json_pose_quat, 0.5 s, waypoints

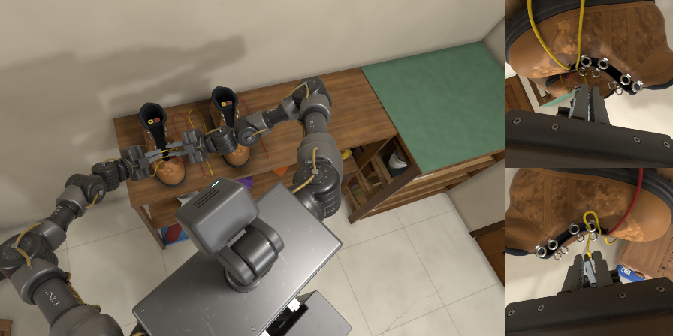R 545 -163 143, 63 62 -47, -74 28 -62, 18. L 565 -119 138, 7 -88 -48, 73 -28 62, 4. Base. Camera 22 92 1196, 24 -36 -90, -69 -72 10
{"right": {"position": [0.545, -0.163, 0.143], "rotation": [0.515, -0.600, 0.612, 0.001], "gripper": 0.018}, "left": {"position": [0.565, -0.119, 0.138], "rotation": [0.481, 0.779, 0.363, -0.177], "gripper": 0.004}, "base": [0.000, 0.000, 0.000]}

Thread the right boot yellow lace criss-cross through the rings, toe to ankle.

{"right": {"position": [0.558, -0.154, 0.131], "rotation": [0.513, -0.602, 0.612, -0.001]}, "left": {"position": [0.566, -0.120, 0.139], "rotation": [0.480, 0.779, 0.363, -0.177], "gripper": 0.000}}
